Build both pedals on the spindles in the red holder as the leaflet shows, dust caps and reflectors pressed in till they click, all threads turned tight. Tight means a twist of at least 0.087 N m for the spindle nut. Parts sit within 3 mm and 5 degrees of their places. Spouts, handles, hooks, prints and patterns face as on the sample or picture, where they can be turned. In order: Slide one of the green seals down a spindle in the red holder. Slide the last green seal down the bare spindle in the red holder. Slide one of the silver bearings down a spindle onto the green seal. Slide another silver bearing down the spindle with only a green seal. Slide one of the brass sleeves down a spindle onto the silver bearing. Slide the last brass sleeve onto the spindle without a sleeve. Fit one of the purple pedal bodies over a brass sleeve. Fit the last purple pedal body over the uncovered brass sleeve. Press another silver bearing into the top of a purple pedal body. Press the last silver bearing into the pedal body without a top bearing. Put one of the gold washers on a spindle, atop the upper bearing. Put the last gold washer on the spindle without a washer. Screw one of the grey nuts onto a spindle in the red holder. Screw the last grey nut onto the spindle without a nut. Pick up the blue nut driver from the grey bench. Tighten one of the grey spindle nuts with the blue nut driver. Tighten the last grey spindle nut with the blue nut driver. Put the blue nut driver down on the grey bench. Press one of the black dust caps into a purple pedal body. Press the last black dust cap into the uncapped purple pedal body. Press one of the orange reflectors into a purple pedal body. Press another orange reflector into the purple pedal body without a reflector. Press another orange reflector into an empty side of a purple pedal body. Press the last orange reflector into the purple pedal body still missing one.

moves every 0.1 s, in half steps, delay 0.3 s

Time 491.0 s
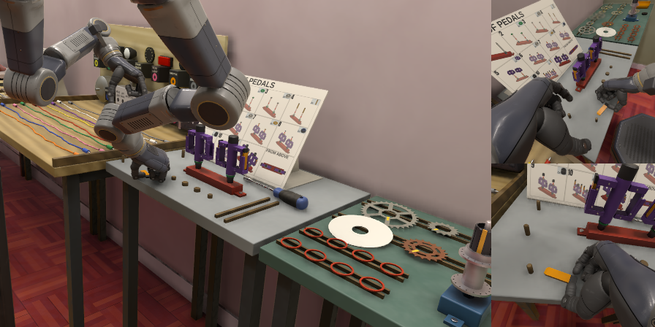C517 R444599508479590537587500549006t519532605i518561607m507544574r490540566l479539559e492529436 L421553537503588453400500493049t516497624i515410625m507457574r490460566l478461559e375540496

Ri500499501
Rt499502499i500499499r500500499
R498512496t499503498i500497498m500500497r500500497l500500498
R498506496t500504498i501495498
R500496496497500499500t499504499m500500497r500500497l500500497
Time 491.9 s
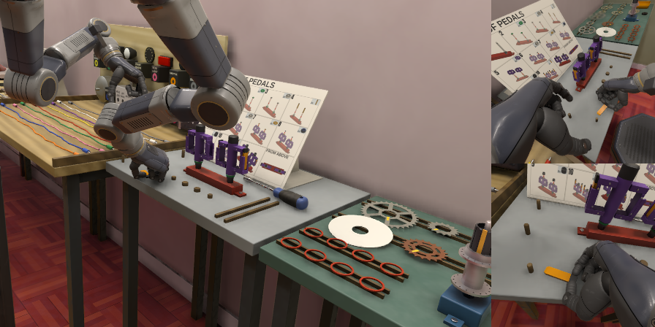C517 R444598508479591535587501550003t518534606i519559607m507544571r490540563l479539557e492529436 L421553538503588453400500493049t516497624i515410625m507457574r490460566l478461559e375540496

R517438504473496481500i501496498m500500497l500500498e503468544
R519436503472496479500t500505497i500495497m500500497r500501497l500500498e499466546
R518434501472494479500t501506497i501494497m500500497l500500498e496462547
R518434501471494477500t500507497i501493496m500501498l500501498
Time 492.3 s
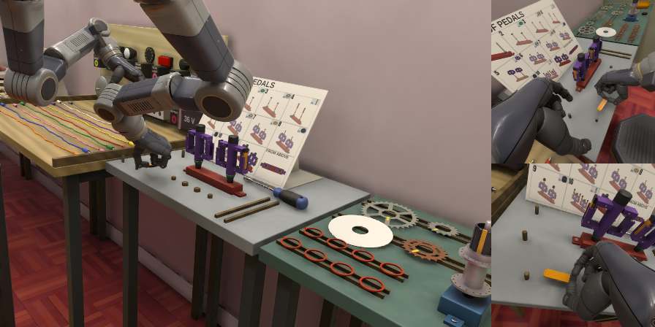C517 R447588508489597522586498552003t518534606i519559608m507544567r491540560l479540554e494523444 L421553538503588453400500493049t516497624i515410625m507457574r490460566l478461559e375540496

R519436503471494477500t501508496i502492496m500501498r499501499
R517436504470496480500t501509496i502491495r499501499
R517436504470496480500t500506497i501494497l500501499
R518438501471494477500t500504498i500496498r500501499e483452544
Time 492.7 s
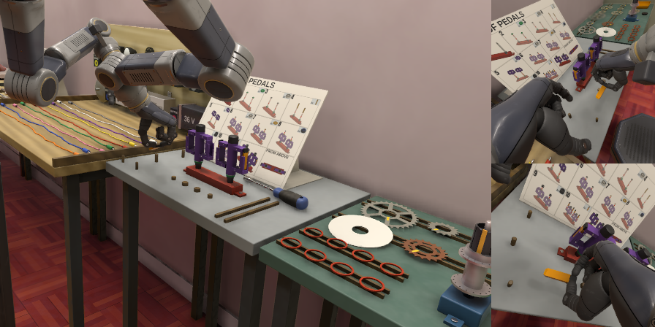C517 R451574509505600500583496556003t518534606i518559608m507544564r491541557l479541552e492515454 L421553538503588453400500493049t516497624i515410625m507457574r490460566l478461559e375540496

R520440502471494477500e484450541
R527450502472496479500e489446537
R535462501472496479500m500500501l500500501e492434538
R546476503471494477500e495438530
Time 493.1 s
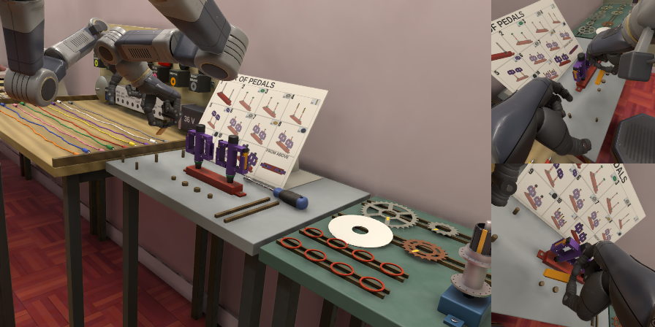C517 R456560509521595479580496560003t518534606i519558608m507545563r490542556l478542551e488505463 L421553538503588453400500493049t516497624i515410625m507457574r490460566l478461559e375540496

R555488503471494477500e497456519
R561498501472496479500e497462514
R564502502472496479500e496472510
R564504502472494479500e492486507
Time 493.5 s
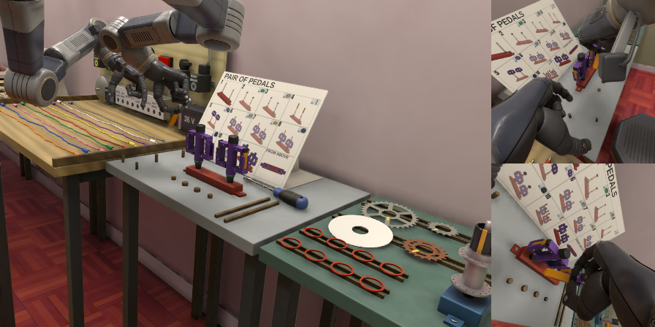C517 R465552509538583460577496564003t518534606i518558608m507545564r490543556l478542551e487493469 L421553538503588453400500493049t516497624i515410625m507457574r490460566l478461559e375540496

R558508500472494479500e489500505
R548512500475496480500e481504506
R534518499481496484500
R519516499487496488500
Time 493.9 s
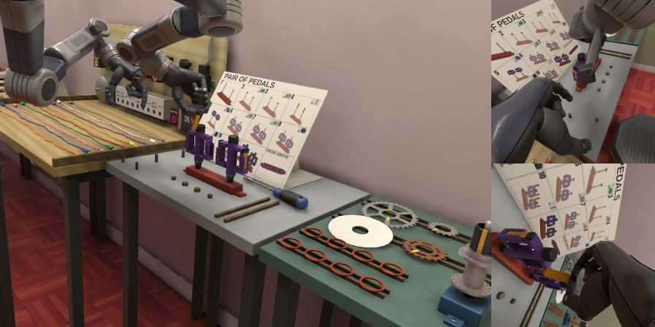C517 R479552510551566445574499567003t518534606i518558608m507545564r490543556l478542552e486489471 L421553538503588453400500493049t516497624i515410625m507457574r490460566l478461559e375540496

R510512498491498493500
R503508497497498497500
hold
hold
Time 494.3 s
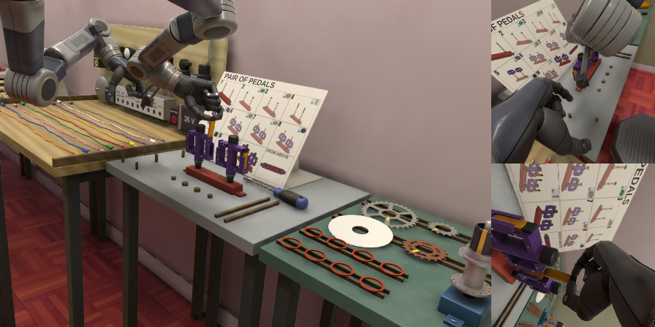C517 R486555510559551438572501569003t518534606i518558608m507545564r490543556l478542552e482491471 L421553538503588453400500493049t516497624i515410625m507457574r490460566l478461559e375540496

R499498498500500500500
R499498498
hold
hold
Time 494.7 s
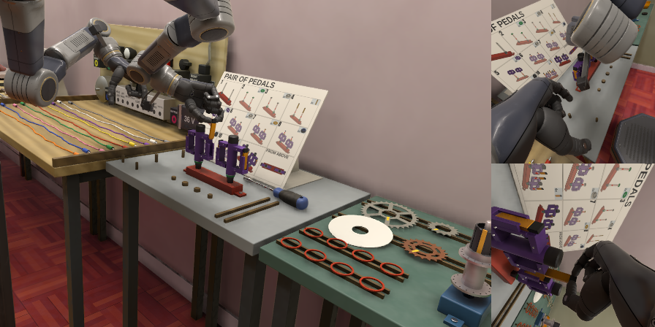C517 R486556510560550438572501569003t518534606i518558608m507545564r490543556l478542552e481492471 L421553538503588453400500493049t516497624i515410625m507457574r490460566l478461559e375540496

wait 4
R498498496
hold
R500498496
hold
R501498497
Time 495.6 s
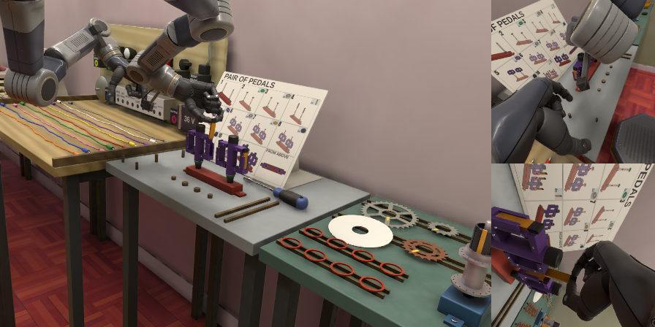C517 R486556510560550437572501569003t518534606i518558608m507545564r490543556l478542552e481492471 L421553538503588453400500493049t516497624i515410625m507457574r490460566l478461559e375540496

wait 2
R499502498504498498500
R499506498507496497500
R498510496507494497500
R497514499
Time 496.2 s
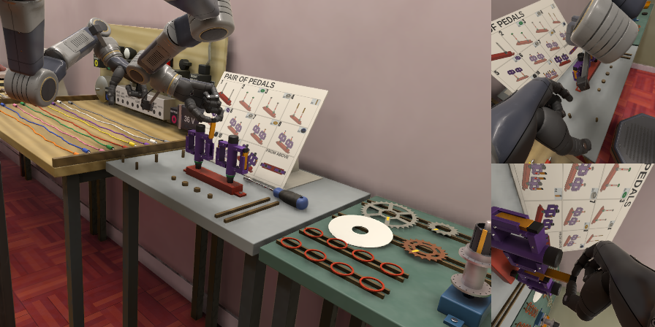C517 R486556510560550438572500570003t518534606i518558608m507545564r490543556l478542552e482492471 L421553538503588453400500493049t516497624i515410625m507457574r490460566l478461559e375540496

R499516498
R499514498503500501500
R499512498
R499512498
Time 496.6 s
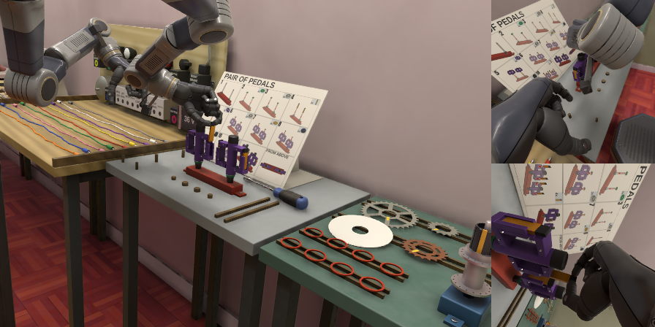C517 R486559510563551441570497572003t518534606i518558608m507545564r490543556l478542552e481494471 L421553538503588453400500493049t516497624i515410625m507457574r490460566l478461559e375540496

R499512498
R500508496
R500504496
hold
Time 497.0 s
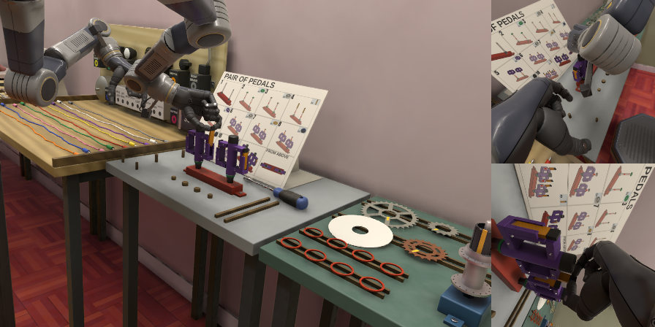C517 R486562510563552442570496572003t518534606i518558608m507545564r490543556l478542552e480495471 L421553538503588453400500493049t516497624i515410625m507457574r490460566l478461559e375540496

hold
hold
R501504497t501506498i501493496r500500501
R501508497t501510496i502490494
R499510498
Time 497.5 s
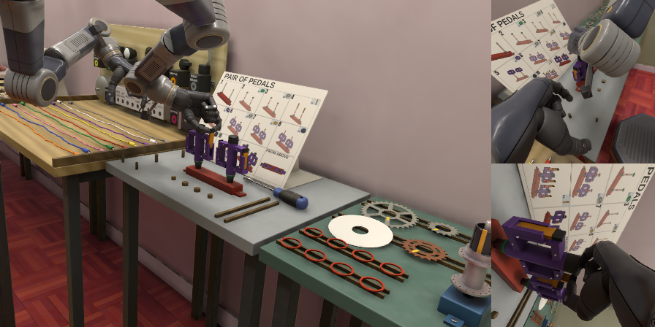C517 R486563510563552442570496572003t518534606i518558608m507545564r490543556l478542552e480496471 L421553538503588453400500493049t516497624i515410625m507457574r490460566l478461559e375540496

R498512496t501508497i502492496r500500499
Rt500503499i500497499
Rt500499500i500501500r500500499
Rt500497500i499502500
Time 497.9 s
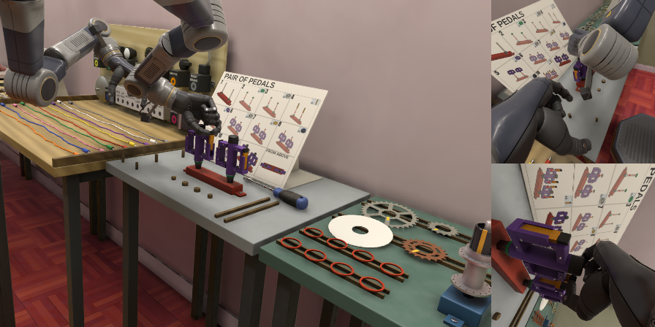C517 R485565510563552442570496572003t519534607i519558608m507545564r490542557l478542552e478497470 L421553538503588453400500493049t516497624i515410625m507457574r490460566l478461559e375540496

Rt500496500i500504500
Rt500495501
Rt499498500i499504500m500499502r500499502l500499501
Rm500499505
